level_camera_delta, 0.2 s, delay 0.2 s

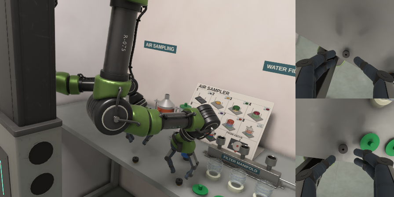R 171 520 792, 6 100 -2, 90 -6 -44, 40, tips 0 -29 145, 12 28 146, -12 28 146. L 5 485 949, -5 100 2, 96 5 -27, 40, tips 0 29 146, 12 -28 146, -12 -28 146. Base. Camera 582, 3 30 95, 100 -9 0

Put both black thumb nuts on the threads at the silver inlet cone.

R500500500500500500501t500500500i500500500m500500500 L498535472500500501500t500500500i500500500m500500500 B500500500
